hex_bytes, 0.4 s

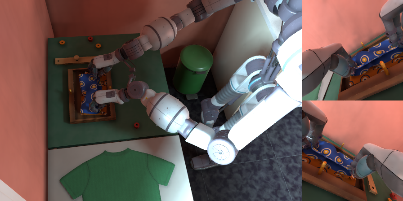R -150 1305 887, -37 93 -7, -91 -38 -15, 0, tips 18 50 152, 30 59 154, 3 60 154. L -127 1309 704, -37 93 -6, 91 37 15, 0, tips 20 -51 153, 31 -63 155, 6 -60 154. Base. Camera 1349, 9 86 50, 99 -11 0

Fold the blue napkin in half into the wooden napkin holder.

7FF77F7BE800800800FFF7F17A782D8078498267FF82E80F7FE8527CC800800800FFF7F08508388017BD8258007CB81D800800800
